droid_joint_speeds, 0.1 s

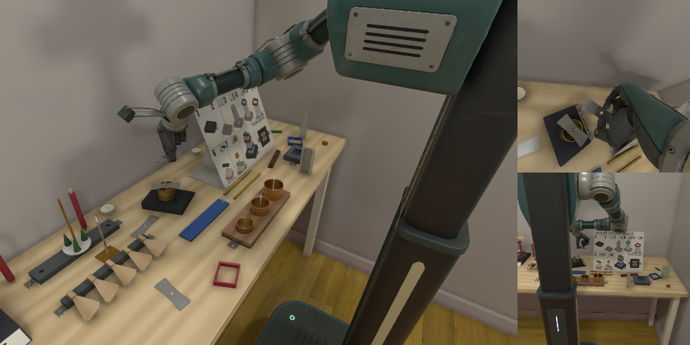R joints 49 19 -84 90 17 -94 108, 518 -10 120, -1 0 -100, 82 -57 -1, 9, tips 18 29 107, 18 63 108, 7 45 64, -10 43 57, -22 41 52. Torso joints 784. Base. Camera 0 478 530, 38 -75 -55, -87 -48 5

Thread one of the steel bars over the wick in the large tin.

[-0.30, 0.13, 0.00, 0.64, -0.08, -0.58, 0.68, 0.95, 0.000, 0.000, 0.000, 0.000, 0.000, 0.000, 0.000, 0.000, 0.000, 0.000, 0.000, 0.000, 0.000, 0.000, 0.000, -0.007, 0.000, 0.000, 0.00]
